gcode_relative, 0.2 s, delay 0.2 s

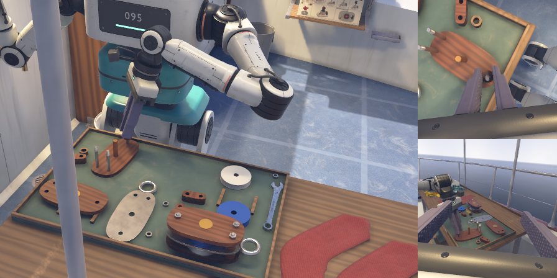R 252 -279 332, 60 80 -7, 79 -60 -7, 128. L 338 56 65, 15 -24 -96, -84 -55 0, 19. Base. Camera 1278 471 770, -80 -17 -58, -26 96 8

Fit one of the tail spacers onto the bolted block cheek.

T2 G91 G1 X0.1 Y-0.1 Z-4.4 A0.0 B0.0 C0.0 S11.4
